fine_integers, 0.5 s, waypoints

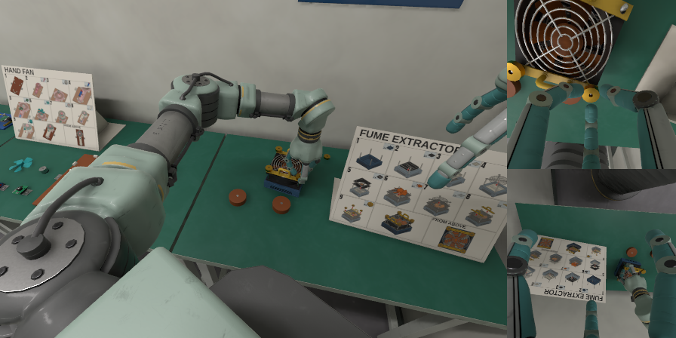R 448 -56 433, 0 0 -100, 0 100 0, 142, tips 0 -82 147, 71 41 147, -71 41 147. L 567 235 109, 0 0 -100, 90 -44 0, 25, tips 0 21 146, 18 -10 146, -17 -10 146. Base. Head 38 46. Camera 90 51 646, 54 43 -72, 62 -79 0
44834,-5621,43269,-53,-31389,-5,14210,0,-8183,14668,7071,4081,14674,-7069,4080,14674,56717,23515,10861,26607,16640,-55,2486,0,2066,14637,1794,-979,14638,-1736,-1029,14606,0,0,0,6627,8043

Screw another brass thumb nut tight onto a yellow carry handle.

44833,-5625,43271,-51,-31380,-12,14210,0,-8180,14669,7068,4079,14675,-7068,4079,14675,56739,23587,10814,10686,29501,-41,2489,0,2076,14636,1801,-994,14634,-1682,-966,14611,9,-6,0,6627,8043
